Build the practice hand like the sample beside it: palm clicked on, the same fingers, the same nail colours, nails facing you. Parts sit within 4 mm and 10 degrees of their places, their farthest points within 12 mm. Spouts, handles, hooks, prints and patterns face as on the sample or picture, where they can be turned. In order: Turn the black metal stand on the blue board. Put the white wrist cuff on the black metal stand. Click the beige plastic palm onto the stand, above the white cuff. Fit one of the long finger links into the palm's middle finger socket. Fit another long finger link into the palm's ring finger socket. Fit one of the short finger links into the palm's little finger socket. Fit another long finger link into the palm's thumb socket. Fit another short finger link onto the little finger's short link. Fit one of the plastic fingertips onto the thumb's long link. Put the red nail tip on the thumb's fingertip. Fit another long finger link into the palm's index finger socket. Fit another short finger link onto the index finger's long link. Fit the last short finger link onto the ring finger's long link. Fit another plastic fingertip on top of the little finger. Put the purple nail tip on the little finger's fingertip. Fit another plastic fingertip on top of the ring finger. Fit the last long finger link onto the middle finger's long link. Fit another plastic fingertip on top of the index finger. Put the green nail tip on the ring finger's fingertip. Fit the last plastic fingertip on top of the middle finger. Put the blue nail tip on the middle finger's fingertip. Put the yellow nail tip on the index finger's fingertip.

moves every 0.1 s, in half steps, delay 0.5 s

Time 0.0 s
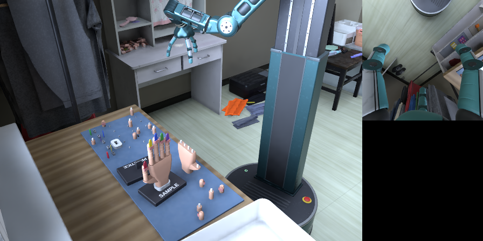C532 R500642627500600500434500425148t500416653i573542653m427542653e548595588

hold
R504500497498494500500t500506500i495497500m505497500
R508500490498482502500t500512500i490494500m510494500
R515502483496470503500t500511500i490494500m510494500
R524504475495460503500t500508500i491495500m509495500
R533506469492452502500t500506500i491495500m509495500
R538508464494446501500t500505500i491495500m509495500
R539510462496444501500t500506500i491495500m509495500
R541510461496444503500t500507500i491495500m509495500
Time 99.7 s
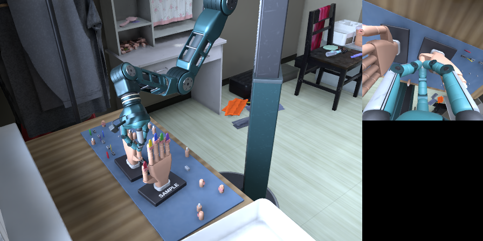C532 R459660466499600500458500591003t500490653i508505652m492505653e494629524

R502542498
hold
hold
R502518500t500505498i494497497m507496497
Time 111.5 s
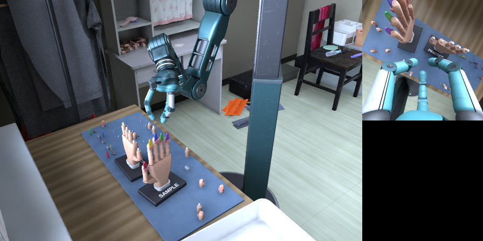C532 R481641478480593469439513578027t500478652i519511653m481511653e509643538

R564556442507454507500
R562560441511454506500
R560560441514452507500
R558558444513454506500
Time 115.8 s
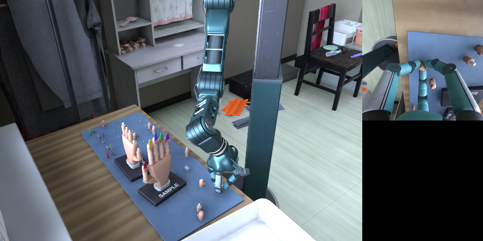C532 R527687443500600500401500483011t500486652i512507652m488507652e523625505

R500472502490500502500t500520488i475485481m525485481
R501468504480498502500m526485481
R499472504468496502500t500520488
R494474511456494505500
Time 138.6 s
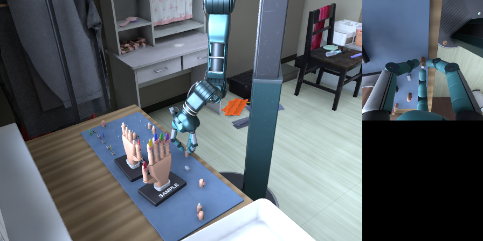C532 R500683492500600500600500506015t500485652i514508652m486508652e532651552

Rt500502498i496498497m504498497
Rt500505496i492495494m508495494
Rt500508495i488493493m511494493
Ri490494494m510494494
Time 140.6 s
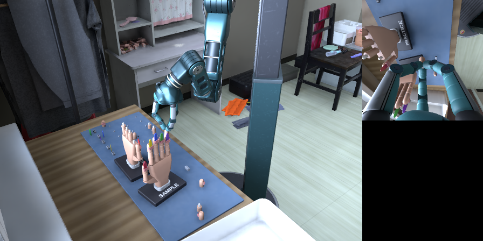C532 R481651483489598483599510489003t500491651i508505652m491505652e523645535

R461504479518506486500
R477510488514504489500
R491512494509502494500
R498510498504500497500
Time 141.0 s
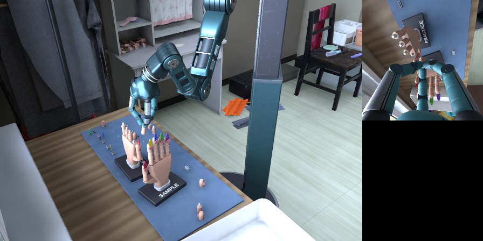C532 R463642475490599486597507477003t500491651i508505652m491505652e511635521

R500508500
R500504502500500500500
hold
hold
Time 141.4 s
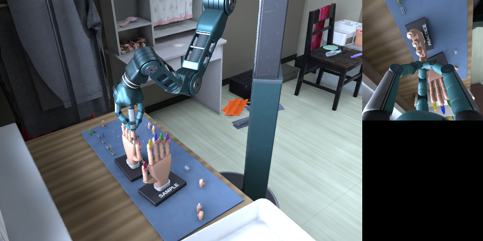C532 R455643471499600499596501474003t500491651i508505652m491505652e502625513

hold
R502506500
R502512500
R502514500
R500512500
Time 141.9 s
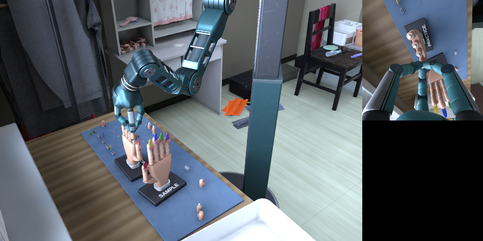C532 R455645471500600500596500474003t500491651i508505652m491505652e501624513

R500514500
R500518500
hold
hold
R498514500502500498500t500507497i491493495m509493495
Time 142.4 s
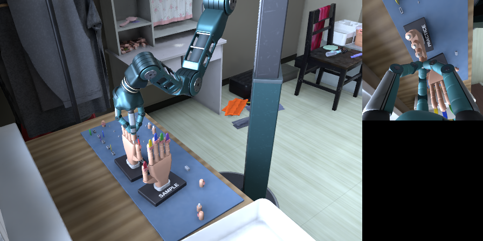C532 R455647471500600500596500474003t500491651i508505652m491505652e502625513

Ri491493495m509493495
Ri491493495m509493495
R500516502i491493495m509493495
R498524502i491493495m509493495
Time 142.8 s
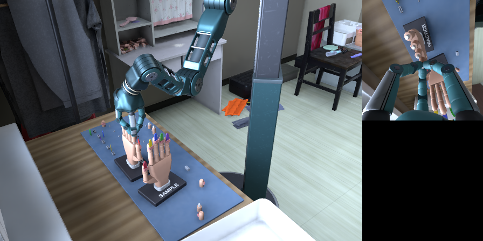C532 R456648471499600499596501474003t500491651i508505652m491505652e502626514

R498534500i491493495m509493495
R496538503
R496542503
hold
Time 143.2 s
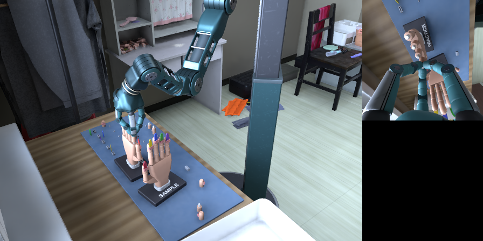C532 R455648471500600499596500474003t500491651i508505652m491505652e502626514

hold
R498518500t500505498i492496496m508496496
R498502500t500502499i497498499m503498499
R498498500t500499500i501500500m499500500
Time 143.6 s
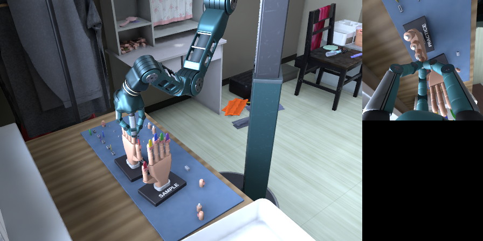C532 R455649471499600499596501474003t500491651i508505652m491505652e503626514

R498494502t500499500i501501500m499501500
R501478504496500503500t500498500i501501500m498501500
R505460503493500507500t500498499i502501499m498501499
R521454502484498513500t500494500i504503500m496502500
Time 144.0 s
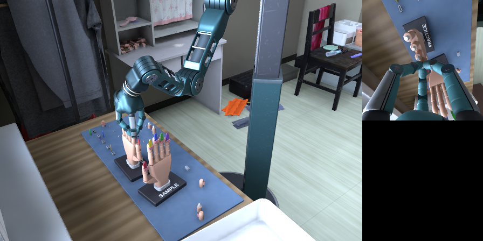C532 R455650471499600499596500474003t500491651i508505652m491505652e502626514

R544458504477494519500i505503500m496503500
R574474504477486519500t500495501i504502501m496502501
R597490505480480514500
R607498505486476511500
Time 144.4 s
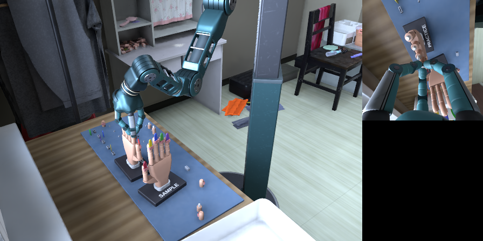C532 R455648471500600499596500474007t500489652i510506652m490506652e502626514

R606502501489474508500
R602508490493474504500
R597512475498474498500
R589518454507474495500
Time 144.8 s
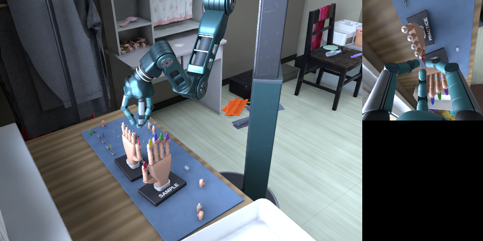C532 R464639471488598484597508478017t500483652i515508652m485508652e509632517

R575524436515474493500
R554528422525476493500
R536530415533478491500
R521530412533478491500
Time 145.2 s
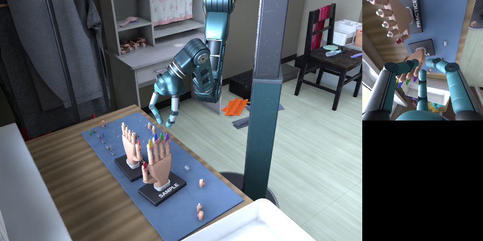C532 R487639471485595473599514495019t500482652i515509652m485509652e523640524

R513532412525478493500
R509538413513476495500
R509548411504474497500
R506560419498474500500
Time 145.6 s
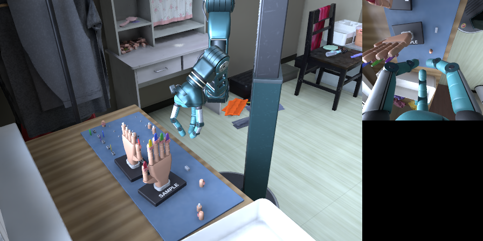C532 R503644458494598481598509516019t500482652i515509652m485509652e530637517

R505572432496476501500
R503578455496478499500
R502578477498482498500
R498566492498488500500
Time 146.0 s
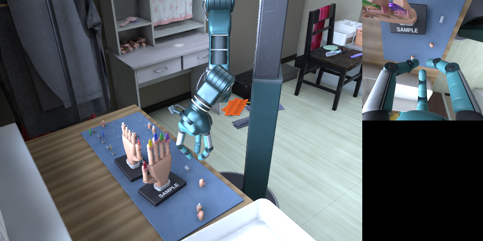C532 R507652440500600501594500533019t500482652i515509652m485509652e529625503

R496550499498492500500
R496532501
R498518500
R500508500498500500500
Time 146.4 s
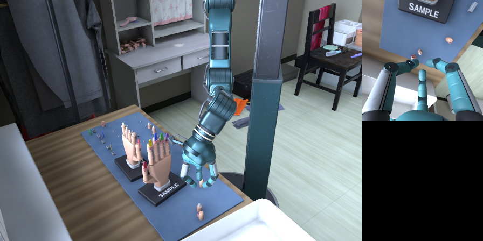C532 R509667425500600501587499550019t500482652i515509652m485509652e530619498

hold
hold
hold
hold
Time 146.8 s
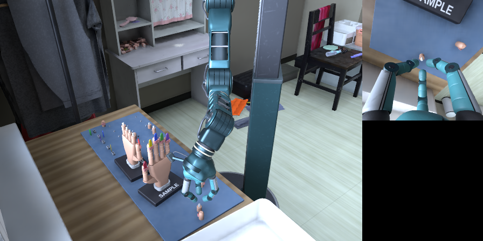C532 R508678424500600501583499556019t500482652i515509652m485509652e529620499

R498510500
R498522500
R498526500
R498524500
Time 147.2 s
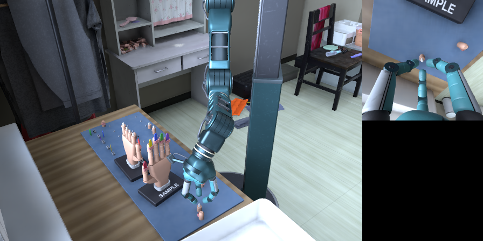C532 R509679424500600500583500556019t500482652i515509652m485509652e529620500

R500518500
R500510500
R500504500
hold
